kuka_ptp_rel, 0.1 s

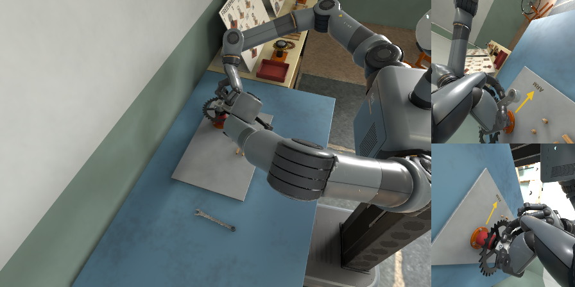R joints 70 75 -79 86 -36 65 24, 579 -162 942, 53 47 -70, -79 58 -21, 3, tips 18 33 108, 25 60 109, 6 44 75, -13 40 66. L joints 113 47 -119 105 -17 14 92, 489 -105 940, 32 -14 -94, 19 98 -8, 4, tips 17 -31 107, 25 -59 109, 6 -45 63, -13 -42 57. Torso joints 581. Camera 403 590 1682, 16 -59 -79, -97 -23 -3

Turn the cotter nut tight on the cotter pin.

L: GRIP(0.0)
